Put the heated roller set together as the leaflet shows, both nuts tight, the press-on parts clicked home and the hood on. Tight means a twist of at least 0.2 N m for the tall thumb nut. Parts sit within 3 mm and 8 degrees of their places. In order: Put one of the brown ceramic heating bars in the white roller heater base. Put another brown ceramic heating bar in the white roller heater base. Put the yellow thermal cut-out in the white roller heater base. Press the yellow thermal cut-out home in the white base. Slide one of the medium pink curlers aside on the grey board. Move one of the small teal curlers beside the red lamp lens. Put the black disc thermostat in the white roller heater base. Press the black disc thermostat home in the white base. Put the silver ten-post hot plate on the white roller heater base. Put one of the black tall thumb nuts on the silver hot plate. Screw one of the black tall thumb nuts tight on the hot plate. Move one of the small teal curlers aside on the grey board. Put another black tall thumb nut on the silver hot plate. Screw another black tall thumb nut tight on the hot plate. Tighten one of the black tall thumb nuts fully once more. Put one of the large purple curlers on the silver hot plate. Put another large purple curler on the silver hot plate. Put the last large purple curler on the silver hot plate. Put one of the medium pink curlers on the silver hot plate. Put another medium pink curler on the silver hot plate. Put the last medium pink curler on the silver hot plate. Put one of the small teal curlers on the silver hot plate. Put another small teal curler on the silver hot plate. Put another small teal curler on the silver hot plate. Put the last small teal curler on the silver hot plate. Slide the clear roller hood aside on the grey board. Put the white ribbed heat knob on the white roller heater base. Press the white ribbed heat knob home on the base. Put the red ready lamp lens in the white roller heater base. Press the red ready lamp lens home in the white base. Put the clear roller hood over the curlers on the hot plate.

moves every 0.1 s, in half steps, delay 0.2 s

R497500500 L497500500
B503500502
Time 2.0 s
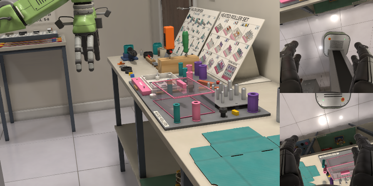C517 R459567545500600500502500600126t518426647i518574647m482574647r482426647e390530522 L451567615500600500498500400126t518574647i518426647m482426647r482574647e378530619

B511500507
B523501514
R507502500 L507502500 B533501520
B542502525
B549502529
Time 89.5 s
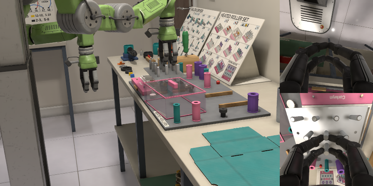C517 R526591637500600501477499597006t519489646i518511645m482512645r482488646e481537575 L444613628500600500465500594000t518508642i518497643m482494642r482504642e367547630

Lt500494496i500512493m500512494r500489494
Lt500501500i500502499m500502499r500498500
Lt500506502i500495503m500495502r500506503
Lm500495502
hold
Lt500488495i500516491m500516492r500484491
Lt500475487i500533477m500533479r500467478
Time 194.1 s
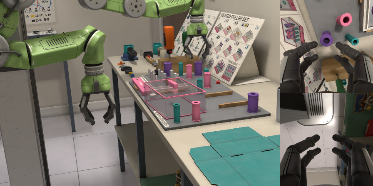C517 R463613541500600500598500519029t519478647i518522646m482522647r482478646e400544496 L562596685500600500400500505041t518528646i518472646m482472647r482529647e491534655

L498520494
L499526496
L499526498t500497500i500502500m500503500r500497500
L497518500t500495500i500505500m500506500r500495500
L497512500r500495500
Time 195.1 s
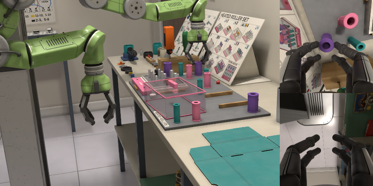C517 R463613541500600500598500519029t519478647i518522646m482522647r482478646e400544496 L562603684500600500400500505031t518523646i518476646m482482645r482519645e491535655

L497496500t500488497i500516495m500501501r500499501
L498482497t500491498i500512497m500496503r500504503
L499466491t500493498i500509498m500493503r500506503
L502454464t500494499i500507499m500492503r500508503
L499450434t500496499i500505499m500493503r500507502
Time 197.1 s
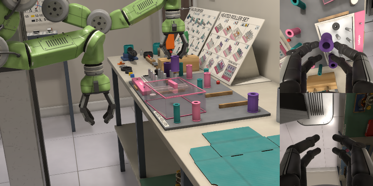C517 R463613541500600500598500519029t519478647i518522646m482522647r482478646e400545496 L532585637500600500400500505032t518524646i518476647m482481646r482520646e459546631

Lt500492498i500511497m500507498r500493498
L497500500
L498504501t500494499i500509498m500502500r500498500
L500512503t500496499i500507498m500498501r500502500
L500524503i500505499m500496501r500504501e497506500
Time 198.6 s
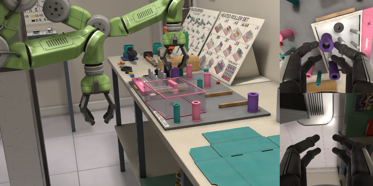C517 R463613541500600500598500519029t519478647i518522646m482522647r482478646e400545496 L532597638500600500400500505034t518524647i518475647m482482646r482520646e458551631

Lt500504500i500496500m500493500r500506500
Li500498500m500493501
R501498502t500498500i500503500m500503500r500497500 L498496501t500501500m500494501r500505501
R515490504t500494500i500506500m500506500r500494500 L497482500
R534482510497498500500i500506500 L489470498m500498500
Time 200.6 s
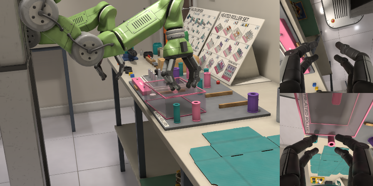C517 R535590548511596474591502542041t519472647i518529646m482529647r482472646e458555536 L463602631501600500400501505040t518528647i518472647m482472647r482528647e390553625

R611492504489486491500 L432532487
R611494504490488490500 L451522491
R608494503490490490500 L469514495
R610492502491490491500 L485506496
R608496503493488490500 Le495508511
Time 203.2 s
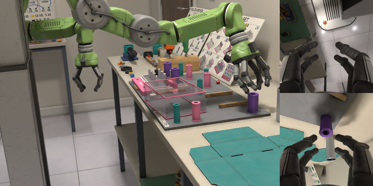C517 R591597550527588461582500557041t519472647i518529646m482529647r482472646e502546549 L444611628500600500400500505040t518528647i518472647m482472647r482528647e367543631

R499510498m500495500
R497504500t500501500i500499500m500499500r500501500
Rt500508497i500489497m500489497r500510497
Rt500516494i500478492m500479492r500521492
Rt500518493i500475491m500477491r500523491
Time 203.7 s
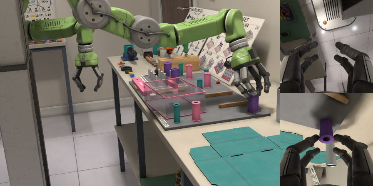C517 R591601550527588461582500557033t519476647i518525647m482524647r482476646e501546549 L444611628500600500400500505040t518528647i518472647m482472647r482528647e367543630

R500496500t500514495i500480493m500489496r500511496
R497480502t500513496i500482494m500500501r500500501
R491464509t500510498i500487497m500505503r500495503
R477454534t500508498i500490497m500507503r500493503
R460452561t500506498i500492498m500509503r500492503
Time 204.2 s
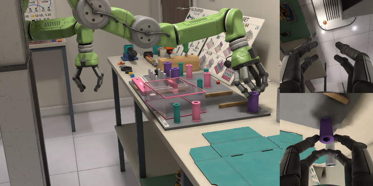C517 R591600550527588462582500557030t519478646i518524646m482507641r482493641e501546549 L444611628500600500400500505040t518528647i518472647m482472647r482528647e367543630

R447462580t500504499i500494499m500508503r500492503
R442474591i500495499m500506502r500493502
R441480592t500503499i500496499m500505501e478498538
R441480592r500496500e479496540
R441480592r500498500e482490540
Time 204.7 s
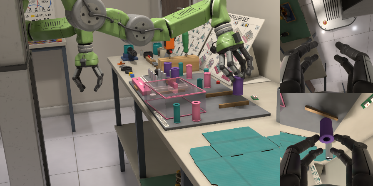C517 R579589569528588462582499558032t519477647i518525647m482518645r482482645e494545558 L444611628500600500400500505040t518528647i518472647m482472647r482528647e367543631

R441480592t500506499i500492498m500497500r500503500
R439480590t500509498i500487496m500492498r500508498
R439478590t500510497i500485495m500491497r500509497
R441480592t500507498i500488497m500496499r500504499
R441480592t500505498i500491498m500502500r500498501
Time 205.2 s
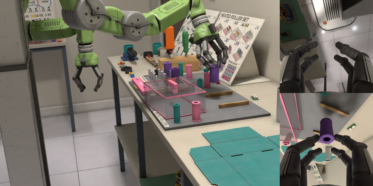C517 R565584592528588461582500558031t519478647i518525647m482517645r482483645e490542567 L444611628500600500400500505040t518528647i518472647m482472647r482528647e367543631

R439480590t500504499i500493499m500506502r500495502
R441478589t500503499i500495499m500506502r500494502
R441478589m500505501r500495501
R441480589t500503499i500496499m500504501r500496501
R441484589t500502499e486456559
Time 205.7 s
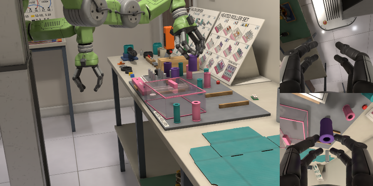C517 R547578620528588461582500557032t519477647i518525647m482518645r482482645e485530583 L444611628500600500400500505040t518528647i518472647m482472647r482528647e367543631

R443490585t500504499i500495499m500501500r500499500e487460561 Le499502498
R454512570t500505499i500492498m500497499r500503499
R467532551t500507498i500490497m500494498r500506498
R481538526i500489497
R495530506i500490497r500503499
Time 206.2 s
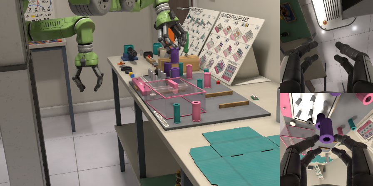C517 R533577641527588461582500557032t519477647i518525647m482520646r482480646e482522596 L443611628500600500400500505040t518528647i518472647m482472647r482528647e367543631

R498516497i500492498m500501500r500499500
R499504496t500505499i500494499m500503501r500497501
Rt500504499i500495499m500504501r500496501
Rt500503499m500503501
Ri500495499m500503501r500497501
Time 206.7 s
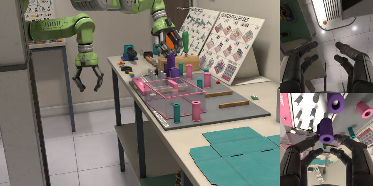C517 R531583644527588461582500557031t519478647i518525647m482517645r482483645e481522599 L444611628500600500400500505040t518528647i518472647m482472647r482528647e367543631

Ri500494499m500501501r500499501
Rt500505499i500492498m500498500r500502500
R499498496t500506498i500491497m500496499r500504499
Ri500492498m500497499r500503499
Rt500505499i500493498m500500499r500500499
Rt500504500i500495499m500502501r500498501
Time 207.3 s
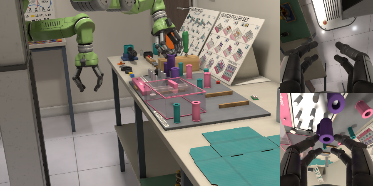C517 R531583644527588461582500557031t519477647i518524647m482517645r482483645e481522599 L444611628500600500400500505040t518528647i518472647m482472647r482528647e367543631

Rm500503501r500497501
R499502498t500504499
R499508498t500503499i500496499m500502501r500498501
R497518500r500498501
R496528498i500497499m500502500
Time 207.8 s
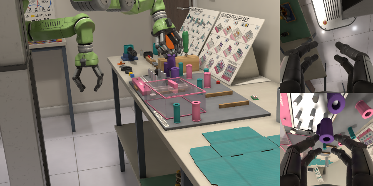C517 R531584644527588461582500557032t519477647i518525647m482519646r482481646e481522599 L444611628500600500400500505040t518528647i518472647m482472647r482528647e367543631

R498536497r500498500
R499538498
R499532498t500502499
R499520498
R498510497t500501500i500498500
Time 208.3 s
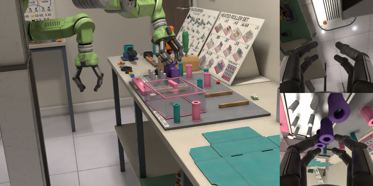C517 R531594644527588461582500557032t519477647i518525647m482521646r482478646e482524600 L444611628500600500400500505040t518528647i518472647m482472647r482528647e367543631

Rt500501500i500501500
R499498498t500499500m500501500r500499500
Rt500498500i500502500m500502500r500498500
Rt500497500i500502500m500503500r500497500
Rt500497500i500503500m500504500r500497500
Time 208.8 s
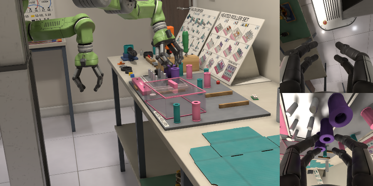C517 R531595644527588461582500557034t519476647i518527647m482522646r482478646e482524600 L444611628500600500400500505040t518528647i518472647m482472647r482528647e367543631

Rt500496500m500504500r500496500
Rt500498499i500500499
R498490497m500502500
R500476497i500499500
R518466487500494500500t500501500
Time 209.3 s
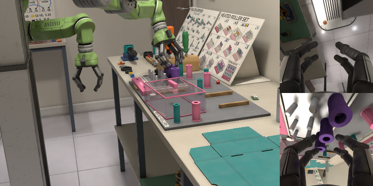C517 R531594645527588462582500557041t519472647i518528646m482527646r482473646e482524600 L444611628500600500400500505040t518528647i518472647m482472647r482528647e367543631

R549466472500486500500t500507498i500490498m500490498r500510497
R572478460500478500500t500502500i500498500m500499500r500502500
R588492454500472500500t500505499i500492498m500493499r500508499
R593502451500468500500t500514496i500481494m500482494r500518494
R591504452499468498500t500502500i500496500m500497500r500503500
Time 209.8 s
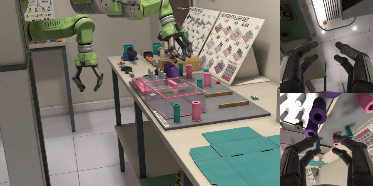C517 R546588638532589467572500570031t519476646i518523646m482523645r482477646e486529592 L444611628500600500400500505040t518528647i518472647m482472647r482528647e367543631

R582508456499472498500t500495502i500507503m500507503r500492503
R569514465500478500500m500512504r500487504
R546520475500486500500
R519522489500494497500i500503500
R505516496r500499500
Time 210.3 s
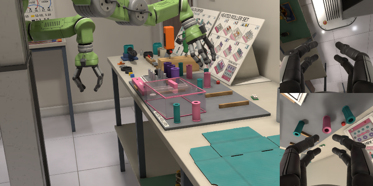C517 R565591628538589474555501583031t519476646i518523647m482523646r482477646e492534585 L444611628500600500400500505040t518528647i518472647m482472647r482528647e367543631

R497506500
hold
hold
hold
R500510497
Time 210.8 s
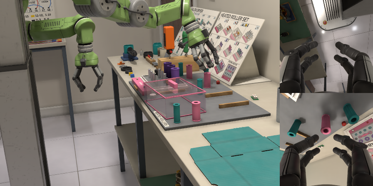C517 R567594628540588474554500584033t519476647i518524646m482524647r482475647e493535584 L444611628500600500400500505040t518528647i518472647m482472647r482528647e367543631

R500520497
R498526497
R496526498t500503500i500497500m500497500r500503500
R498520497t500505500i500495500m500495500r500505500
R499510498t500505500r500505500
